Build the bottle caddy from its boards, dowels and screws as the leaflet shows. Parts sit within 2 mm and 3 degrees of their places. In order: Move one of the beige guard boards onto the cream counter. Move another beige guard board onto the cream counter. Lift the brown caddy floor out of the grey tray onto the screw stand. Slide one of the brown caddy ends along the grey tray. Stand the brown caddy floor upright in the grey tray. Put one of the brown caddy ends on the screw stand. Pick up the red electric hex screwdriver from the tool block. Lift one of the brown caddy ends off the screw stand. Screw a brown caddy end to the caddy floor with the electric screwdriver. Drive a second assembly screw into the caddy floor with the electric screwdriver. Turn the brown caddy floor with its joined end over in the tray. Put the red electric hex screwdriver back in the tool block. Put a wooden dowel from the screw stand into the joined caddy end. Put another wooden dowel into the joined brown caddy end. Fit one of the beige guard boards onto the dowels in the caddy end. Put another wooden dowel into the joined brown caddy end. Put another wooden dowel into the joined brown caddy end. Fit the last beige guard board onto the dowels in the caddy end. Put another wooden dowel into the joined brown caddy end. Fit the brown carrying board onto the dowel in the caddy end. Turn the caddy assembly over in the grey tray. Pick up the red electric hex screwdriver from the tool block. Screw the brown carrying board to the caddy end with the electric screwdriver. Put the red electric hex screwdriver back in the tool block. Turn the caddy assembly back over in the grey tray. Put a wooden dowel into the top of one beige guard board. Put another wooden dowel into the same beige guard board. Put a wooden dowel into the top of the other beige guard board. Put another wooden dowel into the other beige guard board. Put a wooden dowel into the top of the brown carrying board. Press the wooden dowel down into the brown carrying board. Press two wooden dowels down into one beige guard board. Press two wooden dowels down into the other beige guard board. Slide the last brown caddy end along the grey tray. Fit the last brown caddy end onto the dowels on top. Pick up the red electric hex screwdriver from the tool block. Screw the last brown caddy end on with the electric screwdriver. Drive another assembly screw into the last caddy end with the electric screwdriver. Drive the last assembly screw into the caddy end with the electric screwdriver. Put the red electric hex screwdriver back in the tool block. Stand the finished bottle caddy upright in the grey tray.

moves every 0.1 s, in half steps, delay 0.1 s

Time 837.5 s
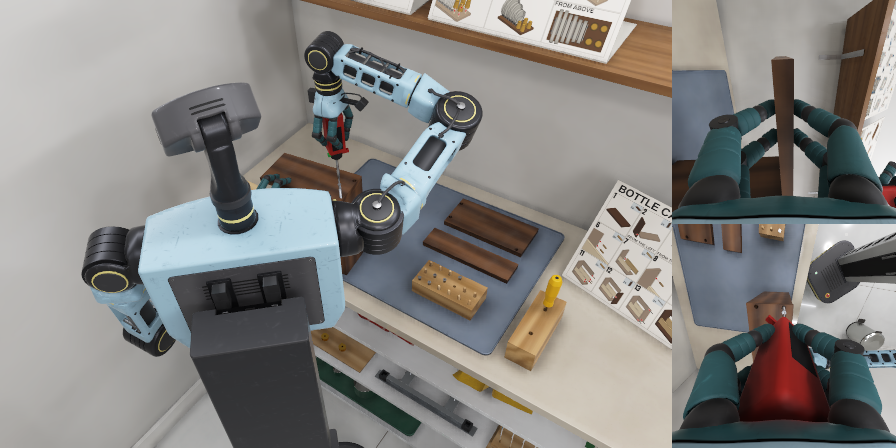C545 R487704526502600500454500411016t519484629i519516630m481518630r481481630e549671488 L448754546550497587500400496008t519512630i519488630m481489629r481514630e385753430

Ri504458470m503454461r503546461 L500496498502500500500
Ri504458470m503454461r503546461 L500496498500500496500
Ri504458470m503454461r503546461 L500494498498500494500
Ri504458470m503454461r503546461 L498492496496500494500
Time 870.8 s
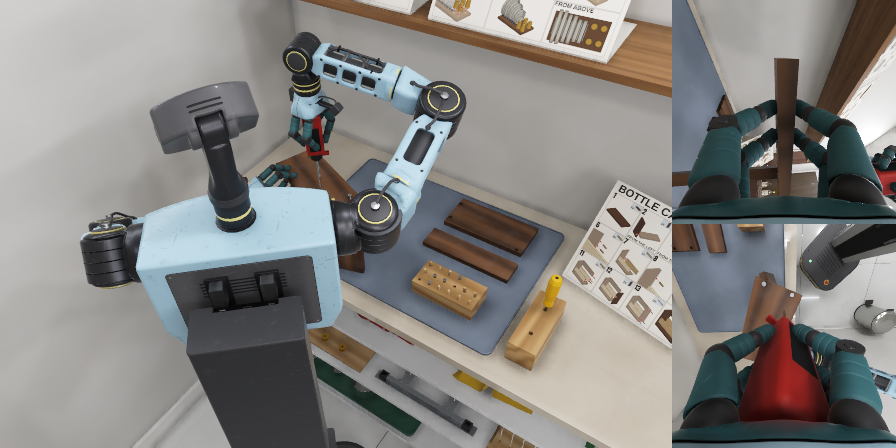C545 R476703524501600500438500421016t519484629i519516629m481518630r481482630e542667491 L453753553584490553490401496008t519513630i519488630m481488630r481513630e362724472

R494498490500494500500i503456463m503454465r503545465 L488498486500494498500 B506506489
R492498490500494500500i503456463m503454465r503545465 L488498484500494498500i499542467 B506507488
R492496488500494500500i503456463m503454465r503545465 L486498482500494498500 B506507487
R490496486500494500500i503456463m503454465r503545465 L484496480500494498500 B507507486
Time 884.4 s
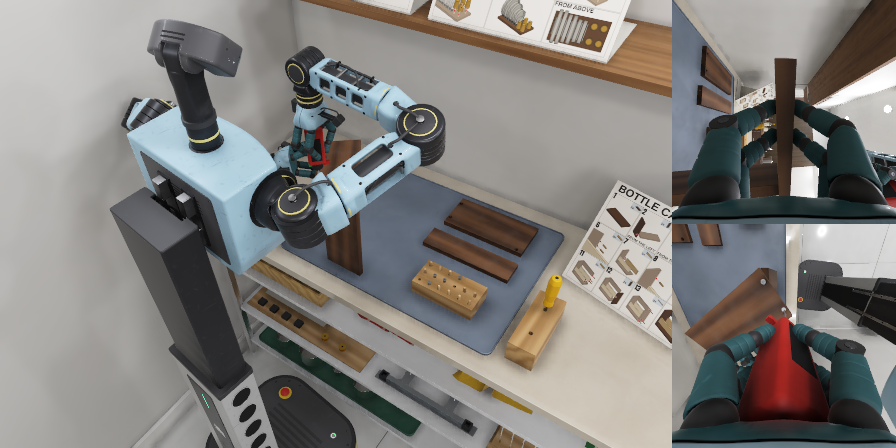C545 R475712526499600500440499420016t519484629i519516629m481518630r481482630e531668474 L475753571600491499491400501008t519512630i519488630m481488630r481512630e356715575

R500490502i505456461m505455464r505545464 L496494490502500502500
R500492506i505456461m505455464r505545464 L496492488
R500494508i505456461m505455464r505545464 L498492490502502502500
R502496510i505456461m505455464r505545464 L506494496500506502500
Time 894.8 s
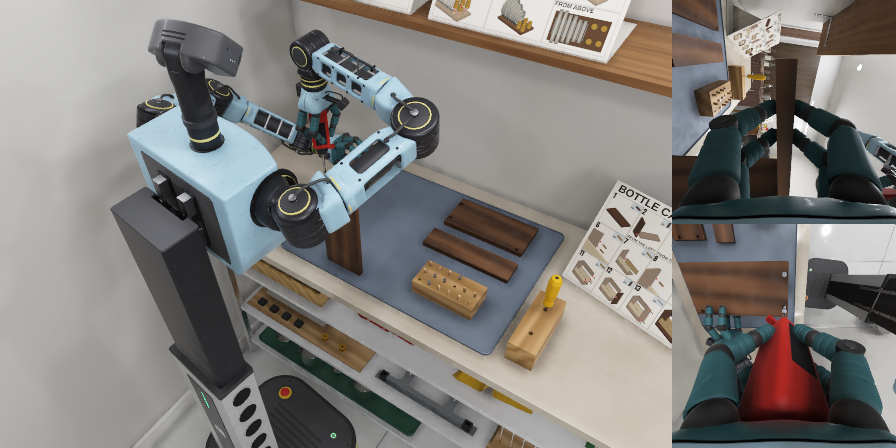C545 R478707535500600501440501420016t518484629i519516629m481518630r481482630e528667478 L503757572582494443502401512008t519512630i519488630m481488630r481512630e402710584

R500504496i505456461m506455464r506545463 Li499544463m499544461r499456460
Ri505456461m506455465r506545464
R498504496i505456461m506455465r506545464 L500498496
Ri505456461m506455465r506545464
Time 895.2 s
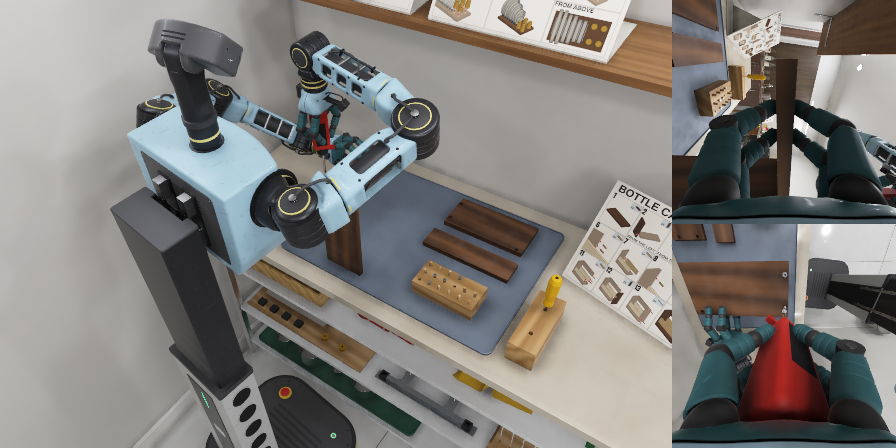C545 R478708535500600501440501420016t518484629i519516629m481518630r481482630e528667478 L503757572582494443502401512008t519512630i519488630m481488630r481512630e402710584

Ri505456462m506455465r506545464
Ri505456462m506455465r506545464
Ri505456462m506455465r506545464
Ri505456462m506455465r506545464
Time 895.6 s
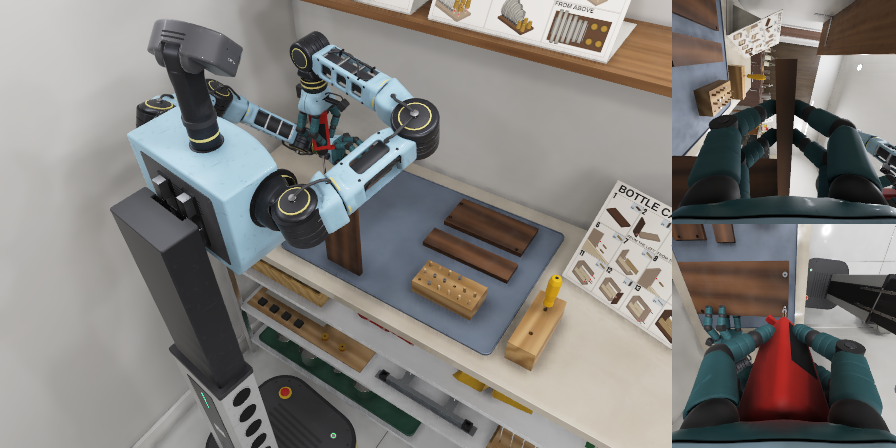C545 R478708535500600501440501420016t518484629i519516629m481518630r481482630e528667478 L503757571582494443502401512008t519512630i519488630m481488630r481512630e403711584

Ri505456462m506455465r506545464
Ri505456462m506455465r506545464
Ri505456461m506455464r506545463
Ri505456461m506455464r506545463
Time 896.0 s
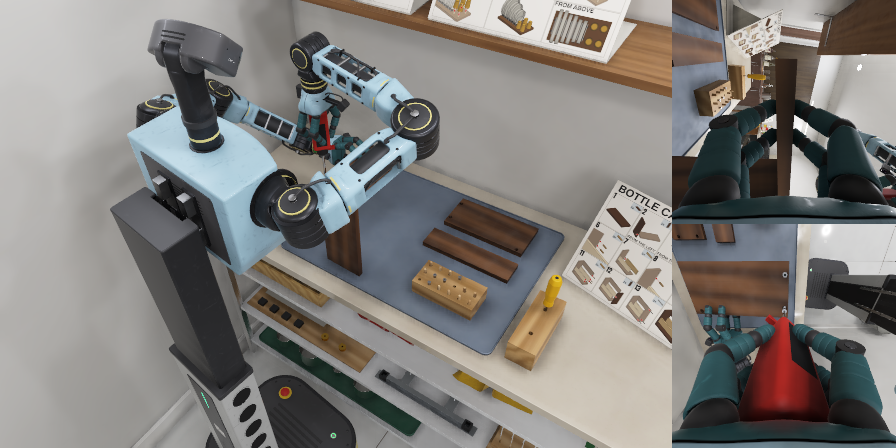C545 R478708535500600501440501420016t518484629i519516629m481518630r481482630e528667478 L503758571582494443502401512008t519512630i519488630m481488630r481512630e403711584

Ri505456462m506455465r506545464
Ri505456462m506455465r506545464
Ri505456462m506455465r506545464
Ri505456461m506455464r506545463
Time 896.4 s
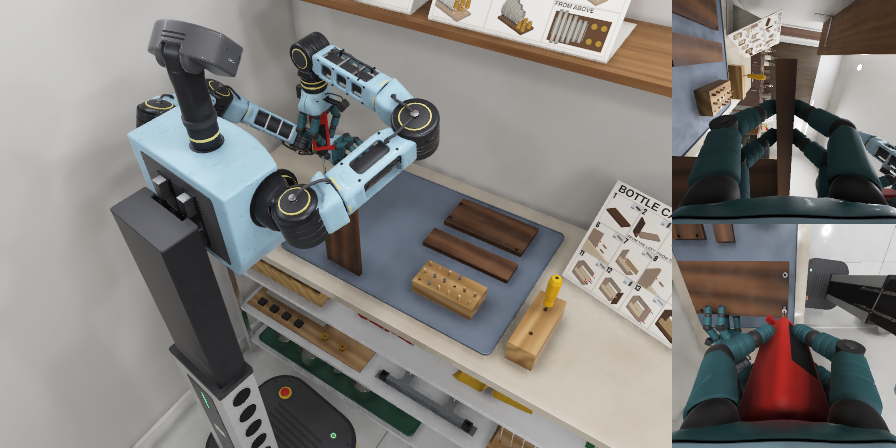C545 R478708535500600501440501420016t518484629i519516629m481519630r481482630e528667478 L503757571582494443502401512008t519512630i519488630m481488630r481512630e403711584

R500502496i505456461m506455464r506545463
R500504496i505456461m506455464r506545463
Ri505456462m506455465r506545464
R498506498i505456462m506455465r506545464
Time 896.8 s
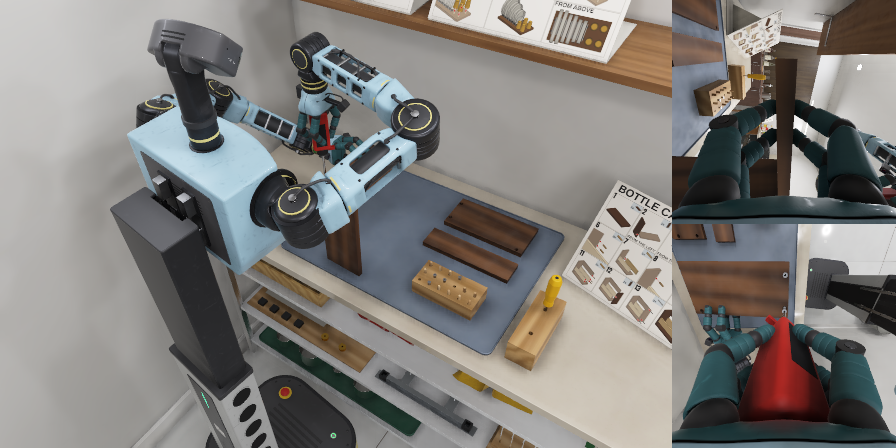C545 R478708535500600502440501420016t518484629i519516629m481518630r481482630e528667478 L503757571582494443502401512008t519512630i519488630m481488630r481512630e403711584

Ri505456462m506455465r506545464
R500508498i505456462m506455465r506545464
Ri505456462m506455465r506545464
R500510496i505456462m506455465r506545464
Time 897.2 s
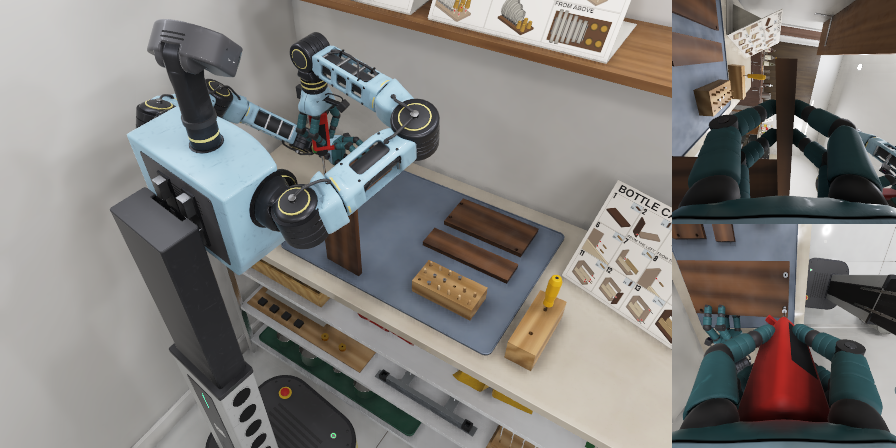C545 R478708535500600502440501420016t518484629i519516629m481518630r481482630e528667478 L503757571582494443502401512008t519512630i519488630m481488630r481512630e403711584

Ri505456462m506455465r506545464
R500510498i505456462m506455465r506545464
R500512498i505456462m506455465r506545464
R500512498i505456462m506455465r506545464
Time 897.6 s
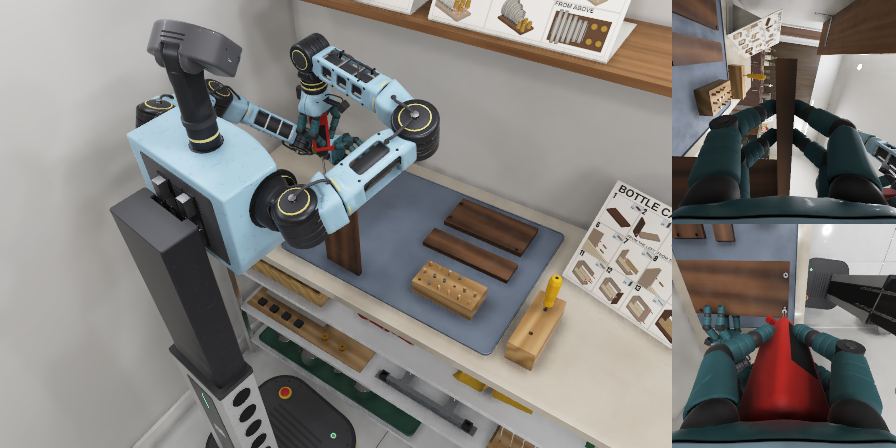C545 R478708535500600502440501420016t518484629i519516629m481518630r481482630e529668478 L503757571582494443502401512008t519512630i519488630m481488630r481512630e403711584

Ri505456462m506455465r506545464
R500512498i505456462m506455465r506545464 Lt500469481i499544463m499544461r499456461
R500512498i505456462m506455465r506545464
R500512498i505456462m506455465r506545464
